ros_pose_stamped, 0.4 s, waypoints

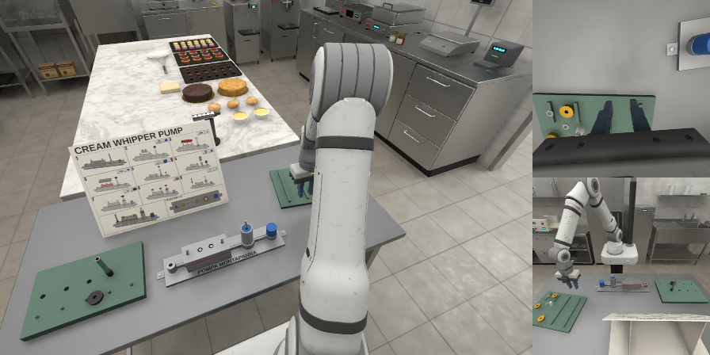R 511 -228 83, 0 0 -100, 6 100 0, 28. Base. Camera 1 119 715, 68 -27 -68, -37 -93 0
pose: {position: {x: 0.5110, y: -0.2275, z: 0.0829}, orientation: {x: -0.028, y: -1.000, z: 0.001, w: 0.001}}
gripper: {position: 0.0276}
base: {forward: 0.0000, left: 0.0000, turn_left: 0.000}

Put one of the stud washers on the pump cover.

pose: {position: {x: 0.5329, y: -0.2735, z: 0.0797}, orientation: {x: 0.197, y: -0.980, z: 0.000, w: 0.000}}
